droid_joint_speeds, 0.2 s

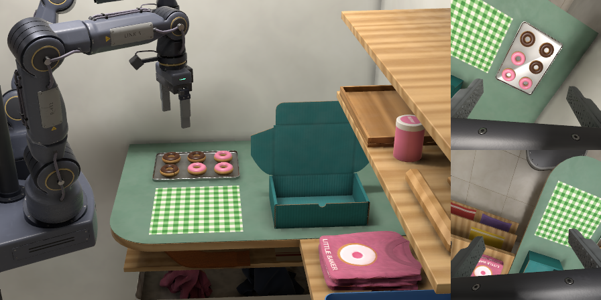R joints -3 -2 6 96 -20 89 9, 358 -266 415, 0 0 -100, -1 100 0, 110. L joints -16 30 -2 61 -19 94 13, 525 178 416, 0 0 -100, 2 100 0, 110. Torso joints 577. Base. Camera -147 -1585 1000, 39 81 -44, 90 -44 -2

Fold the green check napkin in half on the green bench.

[0.00, 0.10, -0.01, 0.21, -0.01, -0.29, -0.22, 0.22, 0.06, 0.04, 0.10, 0.29, -0.05, -0.29, -0.41, 0.22, 0.000, 0.000, 0.000, 0.00]
